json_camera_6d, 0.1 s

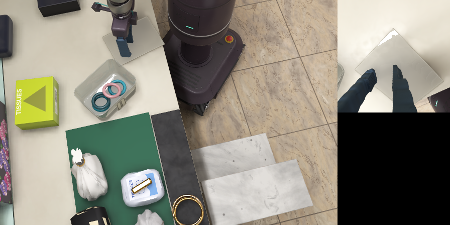R -155 -271 1315, 0 35 94, 12 -93 34, 45. Camera 1876, -1 -35 -94
{"arm": {"position": [-0.155, -0.271, 1.315], "rotation": [-0.993, -0.109, 0.044, 0.117, -0.932, 0.343], "gripper": 0.045}}

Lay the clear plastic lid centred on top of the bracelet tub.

{"arm": {"position": [-0.120, -0.268, 1.316], "rotation": [-0.993, -0.106, 0.052, 0.117, -0.932, 0.344], "gripper": 0.045}}
